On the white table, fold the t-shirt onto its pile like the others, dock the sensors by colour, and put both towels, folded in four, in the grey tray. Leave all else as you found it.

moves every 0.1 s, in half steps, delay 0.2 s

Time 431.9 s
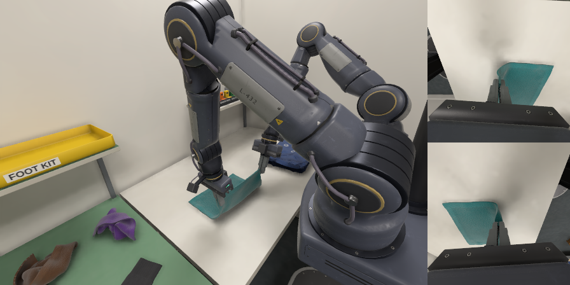C524 R540611426473593475569501428003e598492454 L496612385512599512431499572003e498486340

R473490529487500488500 L472490528488500490500
R475498531489500489500 L472496528488500492500
R473502531492500490500 L470500528488500492500
R473508531494500489500 L470506528489500493500
R473512531495500491500 L470510528491500493500
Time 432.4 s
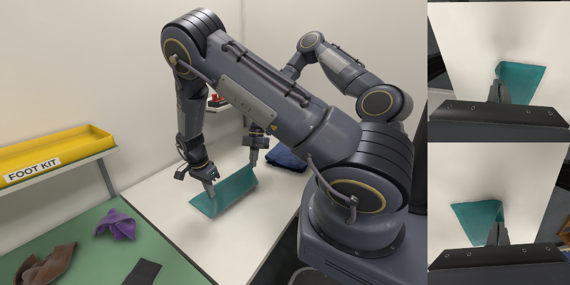C524 R533609434483592466569486429003e597499459 L488610392520598502431513572003e494493345

R473514529493500492500 L470514528492500495500
R474516529493500492500 L470516528492500495500
R476518528493500492500 L474518527492500495500
R476520528495500491500 L475518524492500495500
R477524525495500491500 L474522522492500495500
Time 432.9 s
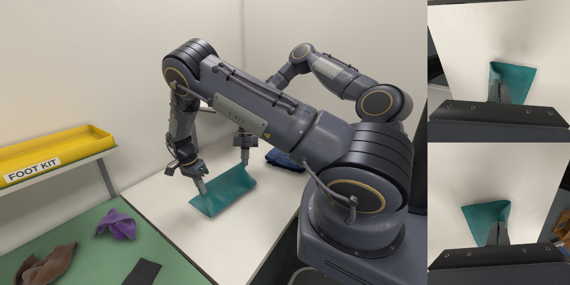C524 R525613442490591460567476430003e591510461 L480613400526596494433523570003e491504353

R477528525495500491500 L474526522492502495500
R479530525495500491500 L476530522492502495500
R481532522495498493500 L477532519492500495500
R484534519495498493500 L478534517492500495500
R487536516495500491500 L482534515494500496500
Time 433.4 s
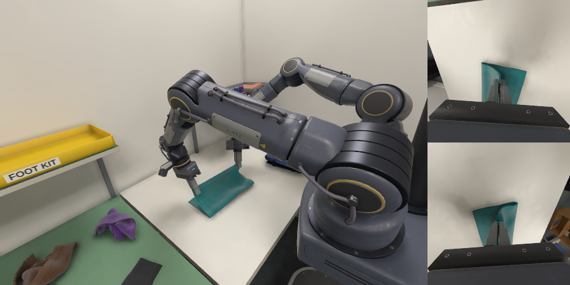C524 R519620449497589455565467432003e582522461 L474620406531594486435532569003e490520362

R489534515495500491500 L485532512497500497500
R491528510495500493500 L488528509497500497500
R494520507496500495500 L491522505
R498514505499500496500 L494514502
hold
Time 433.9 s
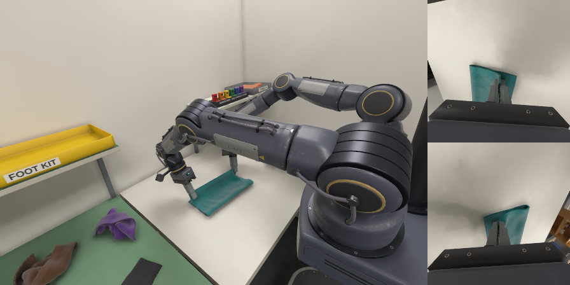C524 R515628453503587451563460434003e576535459 L470628410535592482436537567003e491536367

L501500497
hold
hold
R502498499500500500513 L501498497500500500513
hold
hold
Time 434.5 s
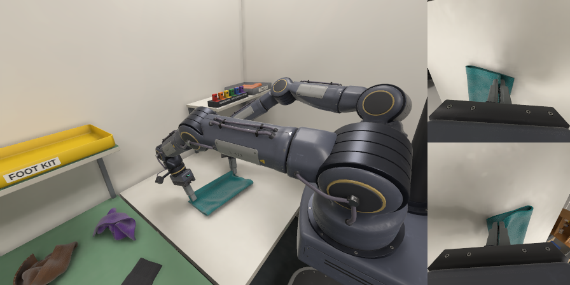C524 R515630453504587451563459434003e575536459 L469630411535592482436537567003e491537367

hold
hold
hold
R501498497500500500513 L502498499500500500513
R498496501501500504500 L497496503501500502500
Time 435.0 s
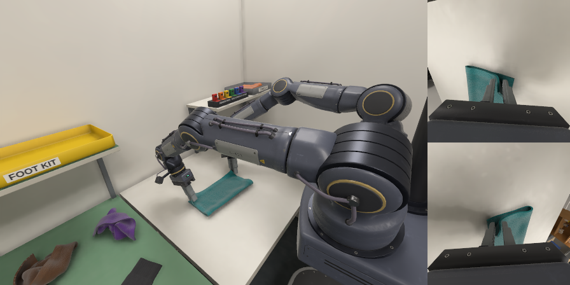C524 R515630453504587451563459434023e575536459 L469630411535592482436537567023e491537367

R494494507503500509514 L493494509503500503513
R490492512507502512500 L488490513506500504500
R489490515507502512500 L484490514507500506503
R489488515509502514500 L482486515507500508500
R489484517510502515500 L484484514510500509500
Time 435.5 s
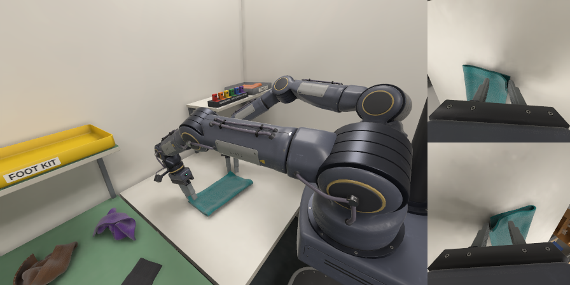C524 R513629456498589454565466432042e577534460 L466628413532594485435533568044e491538367

R490478514511502517500 L485478512513500512500
R494476513511500517500 L488476509513500512500
R501480508507500512500 L493480503508496510500
R503486503503500507500 L499486498503492503497
R507484502502502506500 L501486497500484500500
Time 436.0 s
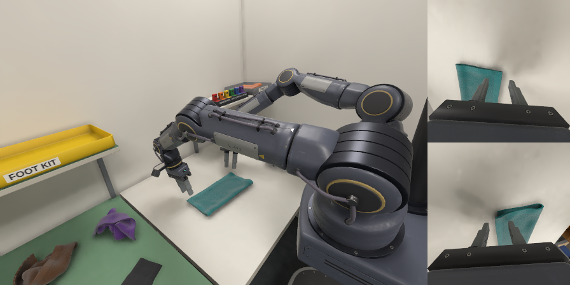C524 R511624459485591461568481429042e582527462 L462624416523597493432521570044e490529365

R511478502503500507500 L503480497498476501496
R517472504503500509500 L504478494497470503500
R520470503502500512500 L506476493497468503500
R521470505503502514500 L505476492496466501500
R522472507503502514497 L506478493498464501496
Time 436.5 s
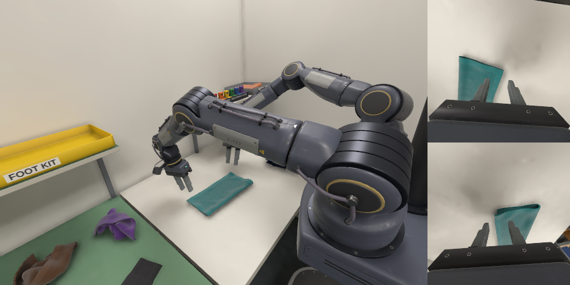C524 R514619460478590463569488429042e589521464 L463620416523597497418521554040e490522363

R520476508502500512500 L507484491499466503500
R522478507500500511500 L507490491497466503500
R524480508497500510500 L508492493496466501500
R526480507495502508500 L510496492496464501500
R526482507493500509500 L509498490497464503500
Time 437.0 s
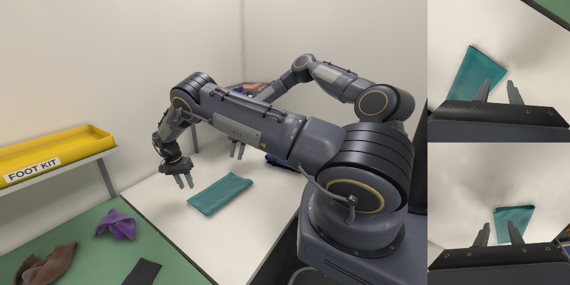C524 R519613463468588464569496428039e600516467 L464616414521598501405520525036e491515361

R526480507493500509500 L510500488497466503500
R527482509495500508500 L510498488499466503500
R527482509495500508500 L512500487498464501500
R528484511495500508500 L514500486496466501500
R528484511495500508500 L516502486496466501497
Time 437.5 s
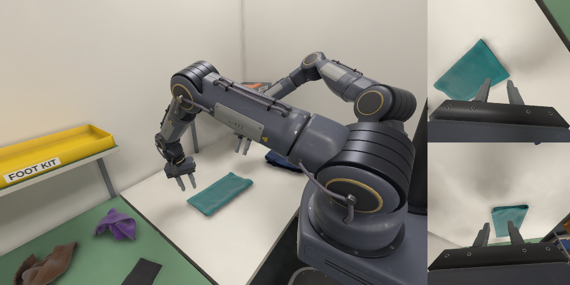C524 R526608465462583460569497428039e611515470 L467616411518598505402519493036e493509359

R529484510493500509500 L515500484497464503500
R531486510493500509500 L515502484499466503500
R532488512495500508500 L517504483499466503500
R533488513495500508500 L518504480496464501500
R533490513495500508500 L520506480496466501500
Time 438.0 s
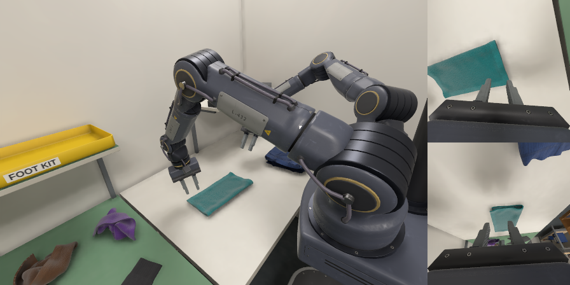C524 R534605469455577455569498428039e622517471 L471617408514599508409516463033e496503359

R531492514495502508500 L521506482496468501500
R530492512494500507500 L519508482498468501500
R525494510496500506500 L515506484499472503500
R520496508498500505500 L512506487499480503500
R512498504 L507502491498490501500
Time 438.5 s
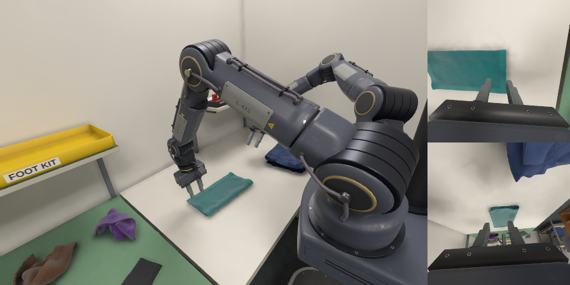C524 R541603473450572452569500428039e631519471 L476619404510599509423514437033e499499360

R504498500499500503500
L501500497500498500500
hold
R501498497 L501498497
hold
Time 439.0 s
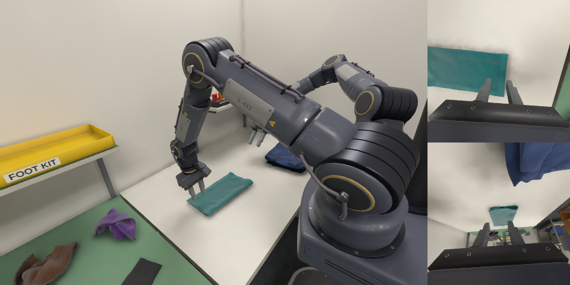C524 R543603473449570451569500428039e632520471 L477620403509599509427513433033e500498361

hold
hold
R499498498 L499498496
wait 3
L500504500
L498508501
L496518501
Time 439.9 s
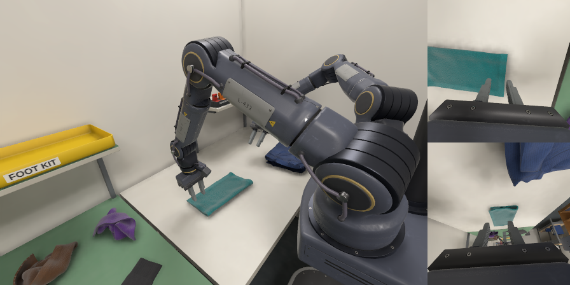C524 R543603474449570451569500428039e632520471 L476619402509599509427513433033e500498361

L496524500
L496530500500498500500
L494532502
L496534501
L497532499
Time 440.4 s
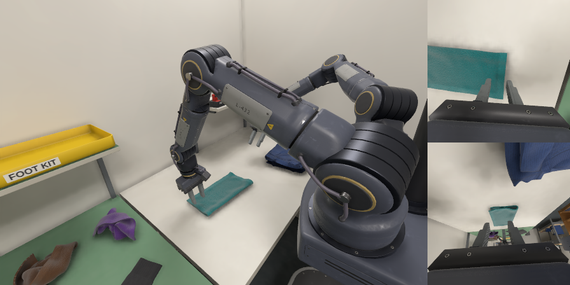C524 R543603474449570451569500428039e632520471 L475625403509599509427513433033e498504363

L499530498
L499528498
L499522498
L499514498
hold
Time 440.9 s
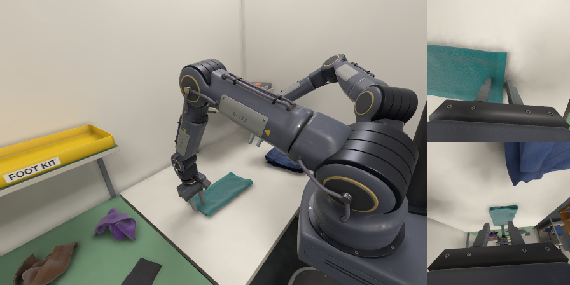C524 R543603474449570451569500428039e632520471 L474634404509599509427513433033e496510364

hold
hold
L502504499501498497500
L502504499504498494494
L504504500506500493500
